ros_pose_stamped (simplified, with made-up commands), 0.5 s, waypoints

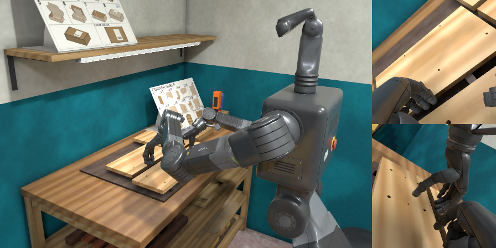R 534 -160 65, 13 31 -94, 35 87 34, 47, tips 15 5 124, 15 89 125, 6 44 75, -10 40 66, -21 39 60. L 561 -38 63, -21 -1 -98, -98 -5 21, 70, tips 15 -4 124, 21 -89 125, 4 -89 125, -13 -90 121, -28 -92 108. Base. Camera -202 961 689, 51 -79 -34, -84 -55 3
right_pose: {position: {x: 0.5345, y: -0.1604, z: 0.0653}, orientation: {x: 0.189, y: 0.967, z: 0.168, w: 0.033}}
right_gripper: {position: 0.0468}
right_thumb: {thumb_x: 0.0153, thumb_y: 0.0046, thumb_z: 0.1243}
right_index: {index_x: 0.0151, index_y: 0.0890, index_z: 0.1253}
right_middle: {middle_x: 0.0063, middle_y: 0.0437, middle_z: 0.0745}
right_ring: {ring_x: -0.0099, ring_y: 0.0403, ring_z: 0.0659}
right_little: {little_x: -0.0211, little_y: 0.0395, little_z: 0.0596}
left_pose: {position: {x: 0.5610, y: -0.0382, z: 0.0627}, orientation: {x: 0.720, y: -0.686, z: -0.073, w: 0.076}}
left_gripper: {position: 0.0696}
left_thumb: {thumb_x: 0.0148, thumb_y: -0.0044, thumb_z: 0.1243}
left_index: {index_x: 0.0211, index_y: -0.0891, index_z: 0.1255}
left_middle: {middle_x: 0.0043, middle_y: -0.0889, middle_z: 0.1253}
left_ring: {ring_x: -0.0127, ring_y: -0.0899, ring_z: 0.1213}
left_little: {little_x: -0.0275, little_y: -0.0918, little_z: 0.1081}
base: {forward: 0.0000, left: 0.0000, turn_left: 0.000}

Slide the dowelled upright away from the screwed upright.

right_pose: {position: {x: 0.5113, y: -0.1328, z: 0.0526}, orientation: {x: 0.189, y: 0.967, z: 0.168, w: 0.034}}
right_gripper: {position: 0.0470}
right_thumb: {thumb_x: 0.0152, thumb_y: 0.0043, thumb_z: 0.1243}
right_index: {index_x: 0.0150, index_y: 0.0898, index_z: 0.1257}
right_middle: {middle_x: 0.0065, middle_y: 0.0437, middle_z: 0.0749}
right_ring: {ring_x: -0.0100, ring_y: 0.0404, ring_z: 0.0657}
right_little: {little_x: -0.0208, little_y: 0.0394, little_z: 0.0595}
left_pose: {position: {x: 0.5355, y: -0.0391, z: 0.0475}, orientation: {x: 0.720, y: -0.686, z: -0.073, w: 0.076}}
left_gripper: {position: 0.0700}
left_thumb: {thumb_x: 0.0148, thumb_y: -0.0043, thumb_z: 0.1251}
left_index: {index_x: 0.0213, index_y: -0.0887, index_z: 0.1255}
left_middle: {middle_x: 0.0042, middle_y: -0.0891, middle_z: 0.1253}
left_ring: {ring_x: -0.0127, ring_y: -0.0897, ring_z: 0.1213}
left_little: {little_x: -0.0277, little_y: -0.0913, little_z: 0.1079}
base: {forward: -0.0001, left: 0.0000, turn_left: 0.000}
